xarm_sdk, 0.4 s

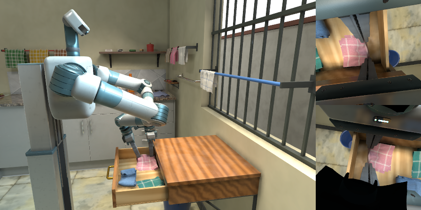R 366 119 756, 36 0 -93, 0 -100 0, 3. L 452 121 754, 5 0 -100, 0 100 0, 2. Base. Camera 303 -1086 1372, 15 96 -23, 99 -16 -1
right.set_servo_cartesian([365.7, 119.2, 756.0, 180.0, -21.0, -0.3])
right.set_gripper_position(18)
left.set_servo_cartesian([452.1, 120.8, 754.2, 179.8, 3.1, -180.0])
left.set_gripper_position(12)
base.move(0.0, 0.0, 0.0)

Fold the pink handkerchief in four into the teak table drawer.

right.set_servo_cartesian([366.2, 140.4, 733.3, 180.1, -21.0, -0.3])
right.set_gripper_position(36)
left.set_servo_cartesian([452.7, 142.5, 731.8, 179.8, 3.2, -180.0])
left.set_gripper_position(0)
base.move(-0.1, 0.0, 0.0)
